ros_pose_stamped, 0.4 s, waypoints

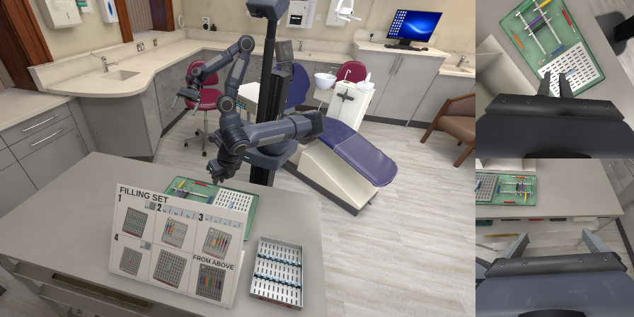R 297 -302 234, 74 20 -64, 38 -91 15, 110. L 571 196 200, -3 -32 -95, -96 28 -6, 17. Base. Camera 1024 601 758, -65 -47 -60, -61 79 5
right_pose: {position: {x: 0.2973, y: -0.3022, z: 0.2341}, orientation: {x: -0.881, y: -0.207, z: -0.426, w: 0.014}}
right_gripper: {position: 0.1100}
left_pose: {position: {x: 0.5713, y: 0.1960, z: 0.2001}, orientation: {x: 0.587, y: -0.793, z: 0.121, w: 0.111}}
left_gripper: {position: 0.0169}
base: {forward: 0.0000, left: 0.0000, turn_left: 0.000}

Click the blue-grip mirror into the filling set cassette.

right_pose: {position: {x: 0.2974, y: -0.3021, z: 0.2340}, orientation: {x: -0.880, y: -0.207, z: -0.426, w: 0.014}}
left_pose: {position: {x: 0.5599, y: 0.1615, z: 0.1566}, orientation: {x: 0.403, y: -0.902, z: 0.077, w: 0.132}}
base: {forward: 0.0003, left: -0.0001, turn_left: -0.001}
